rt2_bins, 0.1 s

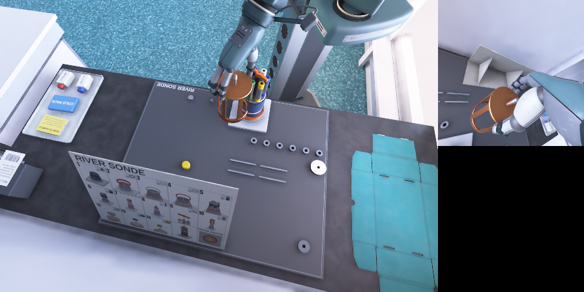R 316 -500 323, 0 -1 -100, 43 -90 1, 81, tips 15 0 124, 24 96 125, 6 96 125. Base. Camera 621 -610 732, -35 7 -93, 25 97 -2

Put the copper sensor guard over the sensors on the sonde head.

0 122 136 143 129 128 127 81 128 128 128 128 128 128 128 128 128 128 128 128
